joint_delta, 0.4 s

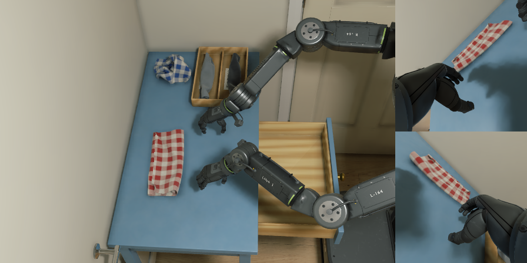R joints 91 16 -122 62 -114 40 -111, 693 -99 846, 3 0 -100, 100 0 3, 52, tips 13 7 105, 18 72 106, 4 72 105, -11 72 102, -23 73 92. L joints 58 19 -58 68 28 -66 44, 679 111 847, 3 0 -100, -100 -1 -3, 52, tips 13 -7 105, 18 -72 106, 4 -72 105, -11 -72 102, -23 -76 92. Torso joints 695. Base. Camera 560 887 2154, 12 -60 -79, -99 -9 -8

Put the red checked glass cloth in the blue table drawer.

R494495502485509497487501t500501500i500500500m500500500r500499500l499502499 L502495499486502506495501t500500500i500500500m500500500r500500500l500500500 B515500500
